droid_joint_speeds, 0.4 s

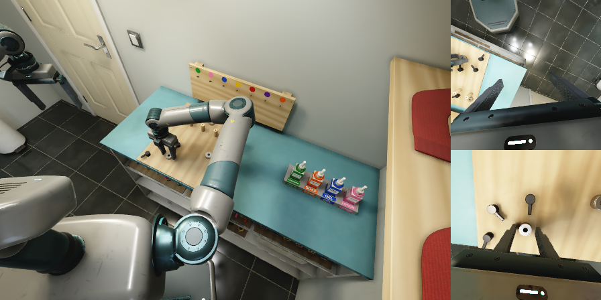R joints 94 27 -106 109 -91 75 114, 551 -88 35, 0 0 -100, -54 -84 0, 52. L joints 117 42 -102 87 -70 97 -135, 640 290 306, 0 0 -100, 0 100 0, 128. Torso joints 707. Base. Camera -26 -279 894, 56 -9 -82, -11 -99 4

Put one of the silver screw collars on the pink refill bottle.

[-0.01, 0.00, 0.00, 0.00, -0.02, -0.01, 0.00, 0.59, 0.00, 0.00, 0.00, 0.00, 0.00, 0.00, 0.00, 0.00, 0.000, 0.000, 0.000, 0.000]
